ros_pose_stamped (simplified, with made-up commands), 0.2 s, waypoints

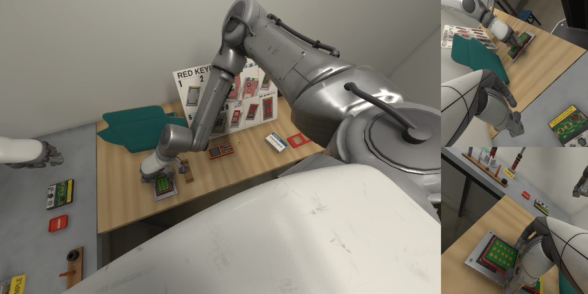R 410 65 826, 0 0 -100, 16 99 0, 26, tips 15 20 122, 17 76 124, 7 48 70, -11 45 62. L 562 339 957, 29 18 -94, 16 96 24, 2, tips 17 -37 122, 19 -64 124, 7 -47 81, -11 -43 71. Base. Head -29 60. Camera 114 -30 1443, 43 -24 -87, -48 -87 0
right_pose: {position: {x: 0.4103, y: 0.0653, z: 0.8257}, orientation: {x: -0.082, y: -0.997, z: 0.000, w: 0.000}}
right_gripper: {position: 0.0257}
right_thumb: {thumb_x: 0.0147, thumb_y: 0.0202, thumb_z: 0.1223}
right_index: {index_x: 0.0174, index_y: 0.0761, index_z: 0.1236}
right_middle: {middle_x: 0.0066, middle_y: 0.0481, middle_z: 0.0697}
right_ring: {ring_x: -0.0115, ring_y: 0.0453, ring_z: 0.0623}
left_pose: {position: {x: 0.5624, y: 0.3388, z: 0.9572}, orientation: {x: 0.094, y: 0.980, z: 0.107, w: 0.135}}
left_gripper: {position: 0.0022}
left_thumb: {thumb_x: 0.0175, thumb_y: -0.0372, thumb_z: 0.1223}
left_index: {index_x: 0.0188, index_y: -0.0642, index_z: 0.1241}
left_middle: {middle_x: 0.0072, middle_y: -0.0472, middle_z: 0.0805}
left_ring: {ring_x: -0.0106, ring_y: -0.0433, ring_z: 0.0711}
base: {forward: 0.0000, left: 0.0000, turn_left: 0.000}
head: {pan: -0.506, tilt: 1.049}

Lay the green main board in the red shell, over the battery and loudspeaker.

right_pose: {position: {x: 0.4107, y: 0.0652, z: 0.8239}, orientation: {x: -0.082, y: -0.997, z: 0.000, w: 0.000}}
right_gripper: {position: 0.0103}
right_thumb: {thumb_x: 0.0150, thumb_y: 0.0247, thumb_z: 0.1218}
right_index: {index_x: 0.0181, index_y: 0.0709, index_z: 0.1222}
right_middle: {middle_x: 0.0066, middle_y: 0.0476, middle_z: 0.0705}
right_ring: {ring_x: -0.0110, ring_y: 0.0449, ring_z: 0.0625}
left_pose: {position: {x: 0.5623, y: 0.3387, z: 0.9573}, orientation: {x: 0.094, y: 0.980, z: 0.108, w: 0.135}}
left_gripper: {position: 0.0024}
left_thumb: {thumb_x: 0.0179, thumb_y: -0.0380, thumb_z: 0.1223}
left_index: {index_x: 0.0188, index_y: -0.0640, index_z: 0.1240}
left_middle: {middle_x: 0.0071, middle_y: -0.0473, middle_z: 0.0807}
left_ring: {ring_x: -0.0106, ring_y: -0.0433, ring_z: 0.0707}
